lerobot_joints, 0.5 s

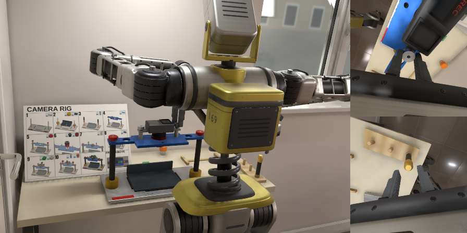R joints 99 90 -125 128 -107 69 101, 282 -359 148, 0 0 -100, -87 -50 0, 36. L joints 94 20 -94 114 -87 86 22, 336 17 264, 0 0 -100, 95 31 0, 25. Torso joints 478. Base. Camera -772 477 668, 88 -36 -30, -35 -93 8
{"right_j1.pos": 98.9, "right_j2.pos": 90.2, "right_j3.pos": -125.3, "right_j4.pos": 127.8, "right_j5.pos": -106.9, "right_j6.pos": 69.4, "right_j7.pos": 100.8, "right_grip.pos": 33, "left_j1.pos": 93.9, "left_j2.pos": 19.9, "left_j3.pos": -93.7, "left_j4.pos": 113.9, "left_j5.pos": -87.4, "left_j6.pos": 86.4, "left_j7.pos": 22.1, "left_grip.pos": 23, "t1.pos": 478.1, "forward.pos": 0.0, "left.pos": 0.0, "turn_left.pos": 0.0}

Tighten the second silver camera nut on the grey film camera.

{"right_j1.pos": 98.9, "right_j2.pos": 90.1, "right_j3.pos": -125.3, "right_j4.pos": 127.8, "right_j5.pos": -106.9, "right_j6.pos": 69.4, "right_j7.pos": 100.9, "right_grip.pos": 33, "left_j1.pos": 93.6, "left_j2.pos": 20.0, "left_j3.pos": -93.5, "left_j4.pos": 114.0, "left_j5.pos": -87.7, "left_j6.pos": 86.7, "left_j7.pos": -27.3, "left_grip.pos": 18, "t1.pos": 478.4, "forward.pos": 0.0, "left.pos": 0.0, "turn_left.pos": 0.0}
